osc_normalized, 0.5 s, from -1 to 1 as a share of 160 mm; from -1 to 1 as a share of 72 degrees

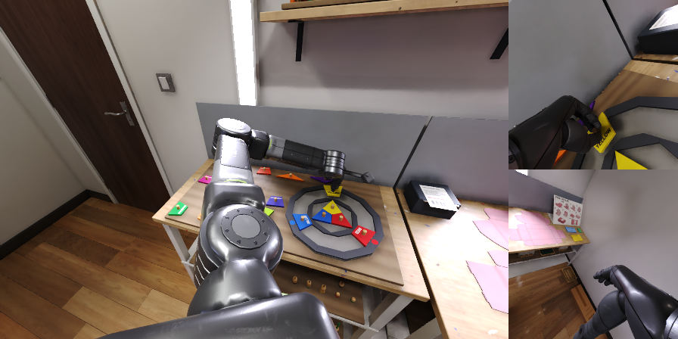R 313 -386 552, 0 0 -100, 100 0 0, 96, tips 15 -12 123, 21 106 124, 4 106 125, -13 107 122, -28 104 102. L 425 587 68, 6 10 -99, -70 -71 -11, 4, tips 15 -36 125, 23 -54 125, 6 -57 126, -10 -41 63, -21 -39 57. Base. Head 79 36. Camera 33 87 583, 12 80 -59, 98 -19 -5

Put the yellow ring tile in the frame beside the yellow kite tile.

[-0.002, 0.002, 0.001, 0.000, 0.000, 0.000, -1.00, 0.000, 0.000, 0.000, 0.000, 0.000, 0.000, 0.000, 0.000, 0.000, 0.000, 0.000, 0.000, 0.000, 0.000, 0.000, 0.003, -0.005, -0.006, 0.006, -0.002, -0.001, 1.00, 0.000, 0.000, 0.000, 0.000, 0.000, 0.000, 0.000, 0.000, 0.000, 0.000, 0.000, 0.000, 0.000, 0.000, 0.000, 0.000, 0.000, 0.000, 0.000, 0.000]
